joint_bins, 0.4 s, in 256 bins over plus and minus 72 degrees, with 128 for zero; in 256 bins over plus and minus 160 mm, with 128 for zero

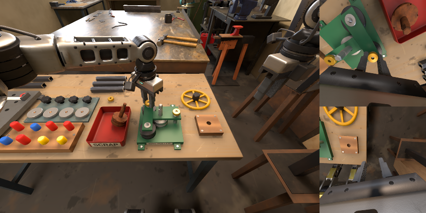R joints 127 63 -121 104 -74 88 -160, 419 -324 982, 0 0 -100, 29 -96 0, 36. L joints 94 17 -100 81 95 -82 -159, 486 44 882, 0 0 -100, 67 74 0, 27. Torso joints 359. Base. Head 0 46. Camera 121 0 1233, 70 0 -72, 0 -100 0

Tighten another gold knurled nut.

128 128 128 128 128 128 128 84 128 128 128 128 128 128 122 36 128 128 128 128 128 128
